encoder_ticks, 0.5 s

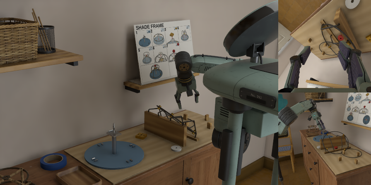R joints 76 114 -57 129 101 -110 83, 588 -102 228, 28 -41 -87, 49 84 -23, 70. Torso joints 590. Camera -608 977 761, 79 -53 -29, -56 -83 1
2913,3344,1400,3515,3202,793,2994,70,590

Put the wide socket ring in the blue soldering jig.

2710,3343,1249,3256,3231,781,2802,26,591
